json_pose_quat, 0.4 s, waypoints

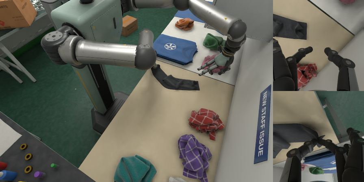R 307 214 830, 14 33 -94, -89 45 2, 0, tips 0 -12 144, 23 76 146, 0 5 144, -23 76 146. L 708 241 924, -1 0 -100, 89 46 0, 29, tips 0 24 145, 23 -100 132, 0 -23 147, -23 -102 129. Base. Camera 608 -506 1592, -32 49 -81, 87 49 -4
{"right": {"position": [0.307, 0.214, 0.830], "rotation": [0.147, -0.516, 0.838, 0.104], "gripper": 0.000, "thumb": [0.000, -0.012, 0.144], "index": [0.023, 0.076, 0.146], "middle": [0.000, 0.005, 0.144], "ring": [-0.023, 0.076, 0.146]}, "left": {"position": [0.708, 0.241, 0.924], "rotation": [0.004, -0.521, -0.854, 0.000], "gripper": 0.029, "thumb": [0.000, 0.024, 0.145], "index": [0.023, -0.100, 0.132], "middle": [0.000, -0.023, 0.147], "ring": [-0.023, -0.102, 0.129]}, "base": [0.000, 0.000, 0.000]}

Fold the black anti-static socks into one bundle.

{"right": {"position": [0.316, 0.210, 0.850], "rotation": [0.146, -0.516, 0.838, 0.103], "thumb": [0.000, -0.004, 0.140], "index": [0.023, 0.077, 0.146], "middle": [0.000, -0.004, 0.139], "ring": [-0.023, 0.077, 0.146]}, "left": {"gripper": 0.030, "thumb": [0.000, 0.025, 0.145], "index": [0.023, -0.103, 0.128], "ring": [-0.023, -0.103, 0.130]}}
